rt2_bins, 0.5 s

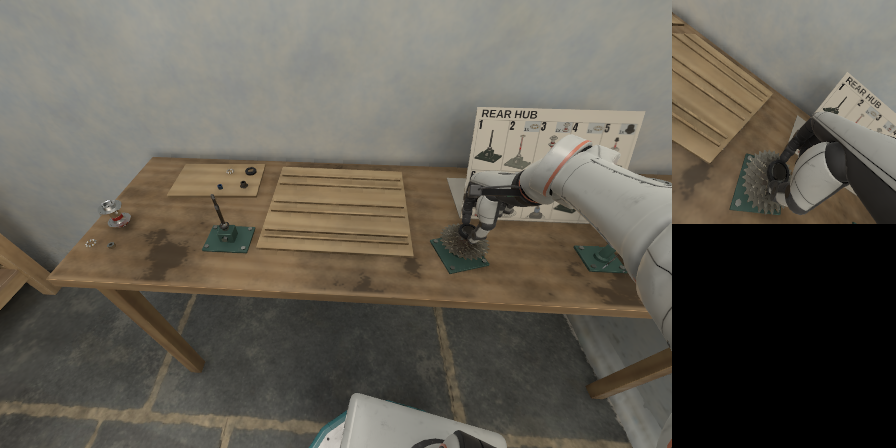R 552 -14 101, 0 0 -100, 98 19 0, 21, tips 22 36 176, 22 96 178, 9 62 101, -14 57 90, -30 56 81. Base. Camera 18 177 604, 67 17 -72, 25 -97 0

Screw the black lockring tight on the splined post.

0 128 128 128 128 128 128 255 128 130 128 128 126 128 128 128 122 128 129 122 127 130 124 128 128 128
